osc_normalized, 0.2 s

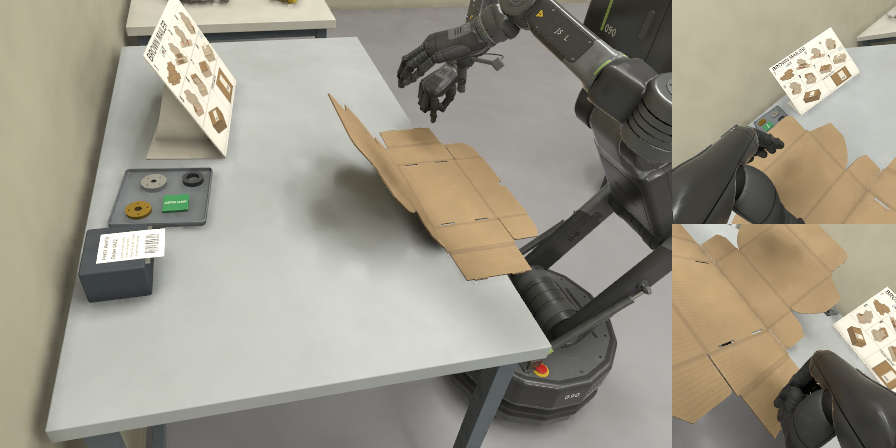R 341 -246 854, 7 2 -100, 93 35 7, 0, tips 21 45 80, 17 48 125, 6 43 75, -10 40 66, -23 38 60. L 485 4 1089, 6 -21 -98, -94 33 -13, 96, tips 16 12 123, 21 -104 125, 4 -106 125, -12 -107 122, -27 -101 104. Base. Camera 925 904 1551, -21 -73 -65, -97 24 4

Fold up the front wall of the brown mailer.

[-0.072, 0.044, -0.010, 0.079, -0.192, 0.012, 1.00, 0.000, 0.000, 0.000, 0.000, 0.000, 0.000, 0.000, 0.000, 0.000, 0.000, 0.000, 0.000, 0.000, 0.000, 0.000, -0.033, 0.024, -0.145, 0.069, -0.021, -0.200, -1.00, 0.000, 0.000, 0.000, 0.000, 0.000, 0.000, 0.000, 0.000, 0.000, 0.000, 0.000, 0.000, 0.000, 0.000, 0.000, 0.000, 0.000, 0.000]
